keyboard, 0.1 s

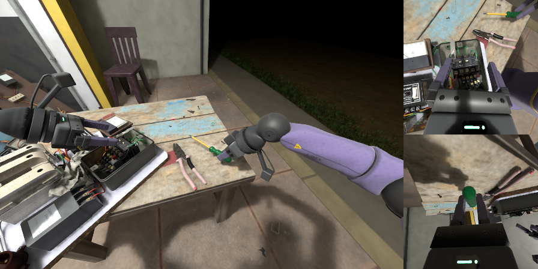R 69 336 272, -48 84 27, -62 -10 -78, 21. L -239 229 252, 58 64 50, 65 0 -76, 68. Camera 935, 0 68 74, 100 0 0

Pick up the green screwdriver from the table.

R> x20
